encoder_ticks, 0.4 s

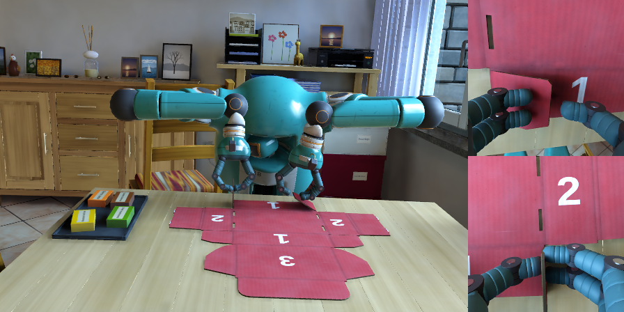R joints 114 65 -68 134 -103 91 3, 452 -112 45, 34 2 -94, 3 -100 0, 0, tips 0 -10 129, 12 5 130, -12 5 130. L joints 118 63 -75 122 -83 75 -2, 430 59 31, 1 -21 -98, 4 -98 21, 27, tips 0 23 130, 12 -21 131, -12 -21 131. Torso joints 311. Base. Camera 1584 -83 422, -97 -2 -24, -3 100 3
3344,2788,1275,3568,880,3089,2078,0,0,-10,129,12,5,130,-12,5,130,3391,2770,1196,3441,1102,2904,2022,27,0,23,130,12,-21,131,-12,-21,131,311,0,0,2048

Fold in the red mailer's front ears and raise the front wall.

3341,2787,1272,3567,877,3087,2077,0,0,4,121,12,-6,122,-12,-7,123,3423,2814,1189,3516,1034,2955,2071,15,0,18,130,12,-13,131,-12,-13,131,311,0,0,2048
